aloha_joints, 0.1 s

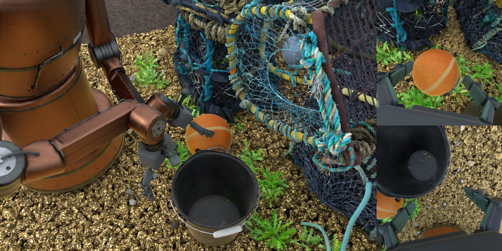R joints 78 45 -77 106 58 -78 78, 650 -87 320, 2 0 -100, 6 -100 0, 138. L joints 23 -1 -20 85 -45 -85 97, 581 258 215, 26 59 -77, 91 -42 -2, 138. Torso joints 21. Camera 1103 -532 1243, -40 54 -74, 85 52 -8
[0.403, -0.025, -0.348, 1.476, -0.782, -1.492, 1.686, 1.00, 1.361, 0.788, -1.340, 1.856, 1.016, -1.354, 1.360, 1.00, 0.021]

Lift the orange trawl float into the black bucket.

[0.336, 0.025, -0.423, 1.637, -0.765, -1.539, 1.484, 1.00, 1.367, 0.796, -1.361, 1.940, 0.976, -1.369, 1.338, 1.00, 0.021]
